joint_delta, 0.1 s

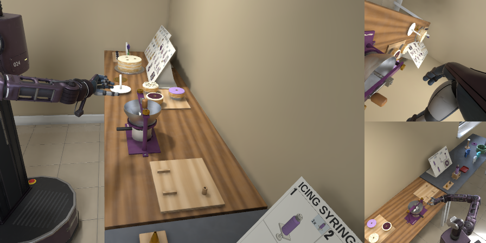R joints 90 62 -106 104 9 25 -10, 540 -107 287, 85 49 -20, -50 87 2, 70, tips 13 -2 104, 20 81 106, 6 80 105, -8 34 55, -18 33 50. Torso joints 686. Base. Camera 825 -1059 707, -1 88 -48, 99 7 10

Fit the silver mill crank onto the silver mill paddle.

R508507496506496504507499t500500500i500500500m500500500r500500499l500500500 B500500500
